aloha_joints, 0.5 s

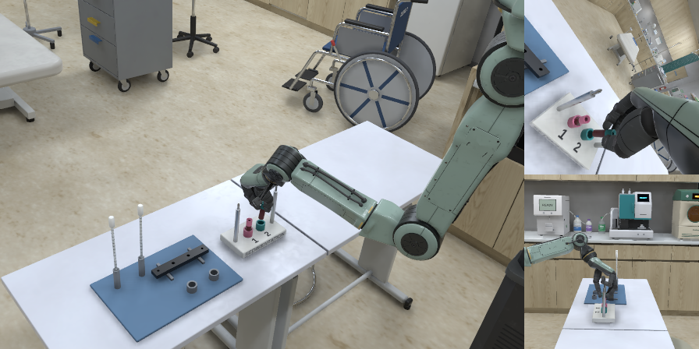R joints -16 3 101 -29 -76 11, 579 37 844, -5 -36 -93, 100 -6 -3, 9, tips 20 40 149, 31 68 150, 8 69 150, -13 50 71. Torso joints 711. Camera -179 942 1742, 54 -63 -56, -72 -69 9
[-0.274, 0.059, 1.761, -0.498, -1.318, 0.199, 0.08, 0.020, 0.040, 0.149, 0.031, 0.068, 0.150, 0.008, 0.069, 0.150, -0.013, 0.050, 0.071, 0.711]

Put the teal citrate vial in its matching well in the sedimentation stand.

[-0.277, 0.056, 1.742, -0.508, -1.296, 0.215, 0.00, 0.020, 0.045, 0.147, 0.031, 0.065, 0.149, 0.008, 0.068, 0.149, -0.013, 0.049, 0.072, 0.711]
